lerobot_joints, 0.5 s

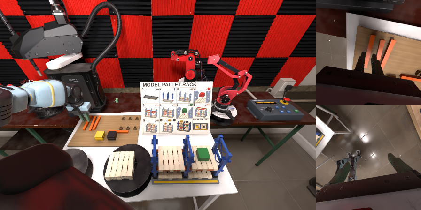R joints 111 87 -66 127 -77 107 -138, 338 -409 313, 0 -1 -100, 0 -100 1, 110. L joints 107 70 -114 57 106 -63 10, 447 665 44, 0 0 -100, 45 -89 0, 19. Torso joints 431. Base. Head 27 40. Camera 176 38 601, 68 35 -64, 45 -89 0
{"right_j1.pos": 111.0, "right_j2.pos": 86.9, "right_j3.pos": -65.8, "right_j4.pos": 127.3, "right_j5.pos": -77.1, "right_j6.pos": 107.1, "right_j7.pos": -137.7, "right_grip.pos": 100, "left_j1.pos": 106.7, "left_j2.pos": 70.4, "left_j3.pos": -114.5, "left_j4.pos": 56.8, "left_j5.pos": 106.3, "left_j6.pos": -62.7, "left_j7.pos": 9.6, "left_grip.pos": 17, "t1.pos": 431.1, "forward.pos": 0.0, "left.pos": 0.0, "turn_left.pos": 0.0, "pan.pos": 26.9, "tilt.pos": 40.0}

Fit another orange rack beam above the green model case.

{"right_j1.pos": 111.0, "right_j2.pos": 86.9, "right_j3.pos": -65.8, "right_j4.pos": 127.3, "right_j5.pos": -77.2, "right_j6.pos": 107.1, "right_j7.pos": -137.7, "right_grip.pos": 100, "left_j1.pos": 102.9, "left_j2.pos": 68.3, "left_j3.pos": -113.8, "left_j4.pos": 53.7, "left_j5.pos": 108.4, "left_j6.pos": -60.5, "left_j7.pos": 8.1, "left_grip.pos": 17, "t1.pos": 431.0, "forward.pos": 0.0, "left.pos": 0.2, "turn_left.pos": 0.0, "pan.pos": 26.9, "tilt.pos": 40.0}
